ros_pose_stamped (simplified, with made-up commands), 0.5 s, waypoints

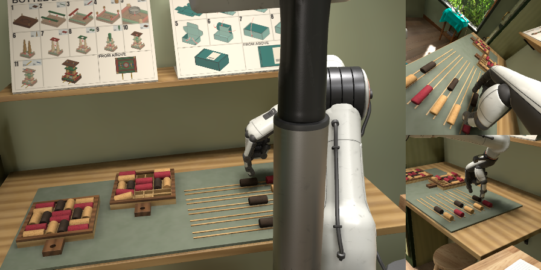R 624 -103 80, 4 0 -100, 13 99 1, 41, tips 21 23 176, 21 109 178, 9 62 105, -14 57 93, -30 55 85. Base. Camera -401 340 629, 90 -23 -36, -27 -96 -6
pose: {position: {x: 0.6241, y: -0.1032, z: 0.0798}, orientation: {x: 0.066, y: 0.998, z: 0.002, w: 0.022}}
gripper: {position: 0.0409}
thumb: {thumb_x: 0.0211, thumb_y: 0.0232, thumb_z: 0.1763}
index: {index_x: 0.0212, index_y: 0.1091, index_z: 0.1778}
middle: {middle_x: 0.0091, middle_y: 0.0618, middle_z: 0.1050}
ring: {ring_x: -0.0138, ring_y: 0.0566, ring_z: 0.0934}
little: {little_x: -0.0303, little_y: 0.0554, little_z: 0.0847}
base: {forward: 0.0000, left: 0.0000, turn_left: 0.000}

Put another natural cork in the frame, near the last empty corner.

pose: {position: {x: 0.6021, y: -0.1420, z: 0.0699}, orientation: {x: 0.064, y: 0.998, z: 0.000, w: 0.001}}
thumb: {thumb_x: 0.0210, thumb_y: 0.0234, thumb_z: 0.1763}
index: {index_x: 0.0213, index_y: 0.1091, index_z: 0.1778}
middle: {middle_x: 0.0091, middle_y: 0.0621, middle_z: 0.1048}
ring: {ring_x: -0.0145, ring_y: 0.0568, ring_z: 0.0936}
little: {little_x: -0.0299, little_y: 0.0553, little_z: 0.0847}
base: {forward: 0.0000, left: 0.0001, turn_left: 0.000}
